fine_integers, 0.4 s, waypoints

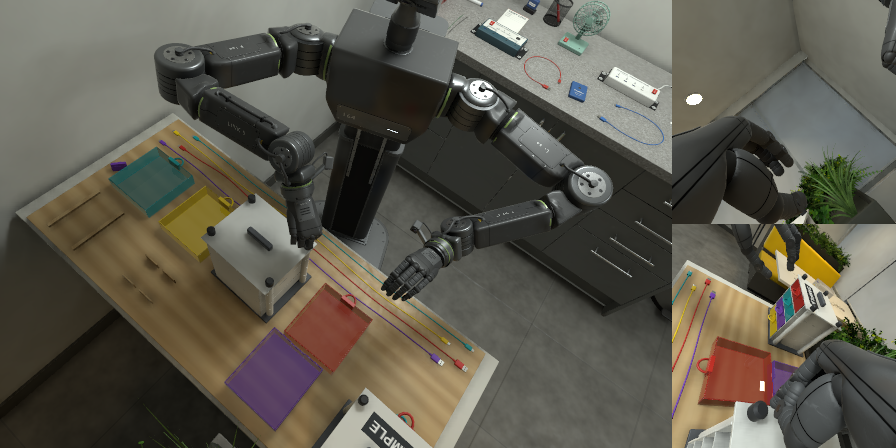R 487 -41 248, 1 0 -100, 77 64 1, 0, tips 18 37 68, 14 40 105, 5 36 62, -8 34 55, -19 33 51. L 546 147 281, 75 -44 -50, -43 25 -86, 26, tips 13 -20 104, 17 -59 105, 3 -58 105, -10 -59 102, -23 -61 92. Base. Camera 890 41 1010, -52 -4 -85, -30 94 14
48681,-4134,24836,13361,28371,66,0,1796,3734,6776,1443,4017,10461,495,3631,6239,-815,3408,5524,-1892,3301,5065,54567,14745,28055,-11764,20496,-11792,2580,1256,-2015,10412,1742,-5886,10533,306,-5824,10523,-1018,-5931,10216,-2297,-6050,9180,0,0,0

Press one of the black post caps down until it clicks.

48626,-4031,22240,13361,28369,67,0,1829,3702,6732,1429,4007,10478,552,3636,6310,-813,3408,5515,-1887,3303,5057,54550,14756,28065,-11762,20498,-11785,2598,1267,-1994,10414,1739,-5889,10531,308,-5826,10519,-1015,-5933,10213,-2297,-6063,9181,-3,-2,-4
